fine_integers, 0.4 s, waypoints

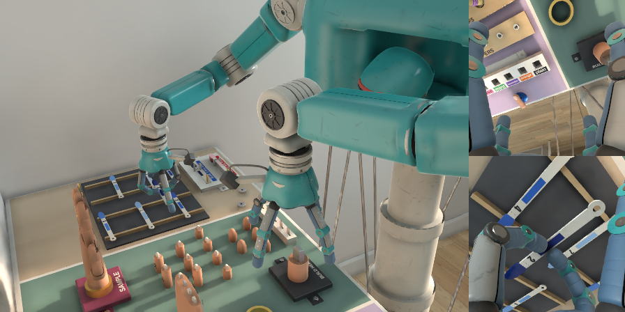R 252 -514 49, -1 0 -100, 93 -36 -1, 5, tips 0 -9 111, 87 0 116, 0 9 111, -88 0 115. L 350 -46 211, 0 0 -100, 0 -100 0, 126, tips 0 73 123, 73 0 123, 0 -73 123, -73 0 123. Base. Camera 817 310 666, -62 -62 -47, -69 72 -4
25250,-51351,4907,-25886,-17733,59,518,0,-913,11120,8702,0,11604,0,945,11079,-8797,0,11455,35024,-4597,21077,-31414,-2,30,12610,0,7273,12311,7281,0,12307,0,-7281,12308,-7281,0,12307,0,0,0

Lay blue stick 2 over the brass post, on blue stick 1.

15926,-54186,5024,-25882,-17884,195,0,0,-714,10964,9045,0,11267,0,669,10939,-8663,0,11624,34970,-4600,21092,-31416,-7,12,12610,0,7274,12311,7282,0,12307,0,-7282,12307,-7282,0,12307,3,-2,-1
